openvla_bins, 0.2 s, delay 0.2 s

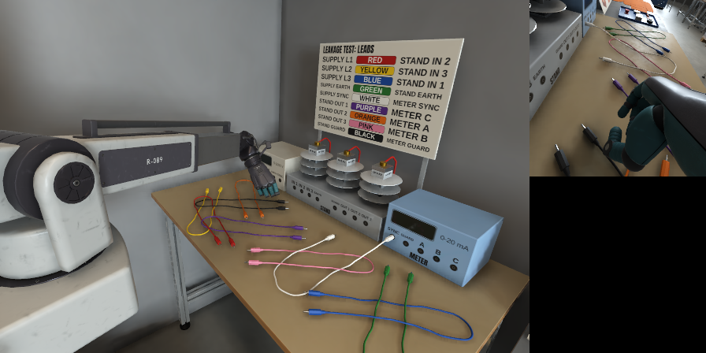R 36 69 1102, 33 77 54, 37 42 -83, 3, tips 17 32 104, 18 63 104, 6 36 86, -8 32 78, -18 32 70. Base. Camera 557, 1 -92 -38

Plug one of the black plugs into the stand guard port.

127 127 129 128 128 128 6 128 128 128 128 128 128 128 128 128 128 128 128 128 128 128 128 128 128
